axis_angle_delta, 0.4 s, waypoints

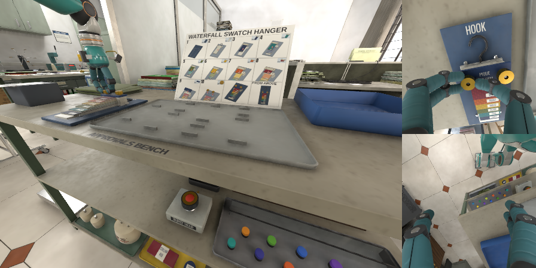R 286 -240 256, 0 -1 -100, 0 100 -1, 126, tips 0 -75 146, 12 74 147, -12 74 147. L 311 662 46, 0 -1 -100, 11 -99 1, 16, tips 0 18 130, 12 -15 130, -12 -16 130. Base. Camera 161 61 138, 66 60 -45, 67 -74 0

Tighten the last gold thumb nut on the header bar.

right position: 0.0 0.0 0.0; index: 0.0 0.0 0.0
left position: -0.1 0.0 0.1; rotation: 0.01 -0.01 -1.00 53.7; gripper: 0.1; thumb: 0.0 -0.6 -0.2; index: 0.0 0.3 -0.1; middle: 0.0 0.4 -0.2
